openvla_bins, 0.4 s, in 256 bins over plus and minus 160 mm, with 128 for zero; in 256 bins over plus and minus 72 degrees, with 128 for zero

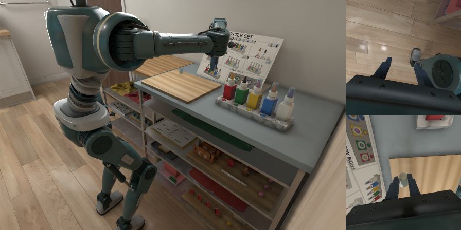R 217 -253 1043, -1 85 53, -57 43 -70, 23. L -462 142 1363, -2 86 52, 71 38 -60, 61. Base. Camera 1309, 1 -85 -53

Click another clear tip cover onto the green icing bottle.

163 144 61 128 127 128 31 128 128 128 128 128 128 142 128 128 128
